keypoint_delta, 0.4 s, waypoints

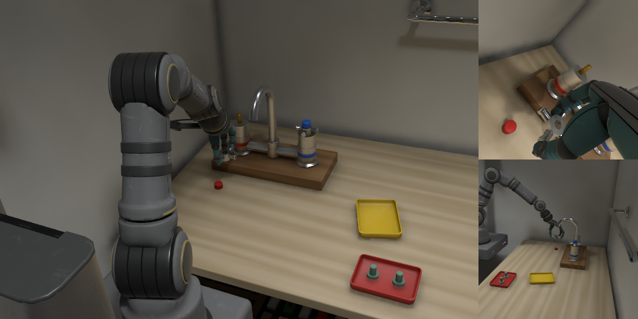R -92 657 1051, 0 100 -1, 30 1 95, 45, tips 14 10 105, 17 60 105, 3 75 106. Base. Camera 763, -4 54 84, 100 8 0

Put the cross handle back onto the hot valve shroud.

R511439590505501515496500488t500512499i500501500m500489499 B500500500
